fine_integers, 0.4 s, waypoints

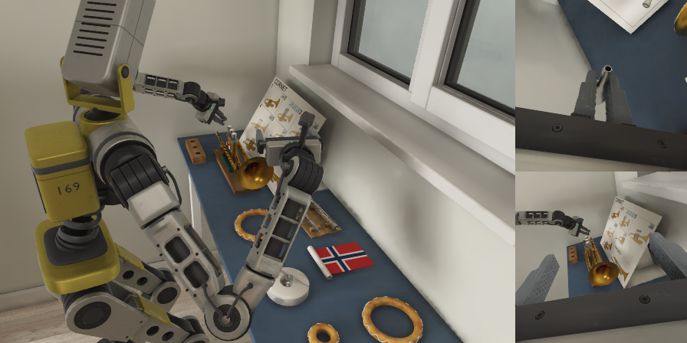R 397 -205 348, 42 91 -7, 91 -42 2, 110. L 551 445 93, 66 18 -73, -66 -32 -68, 12. Base. Camera -103 -907 763, 45 73 -52, 86 -51 2
39749,-20545,34823,-15793,-10344,-14869,11000,55119,44489,9337,-20814,13763,-6504,1222,0,0,0

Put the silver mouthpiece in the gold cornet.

39744,-20550,34822,-15795,-10343,-14869,11000,51799,44153,8449,-17148,15974,-3261,0,-8,1,0
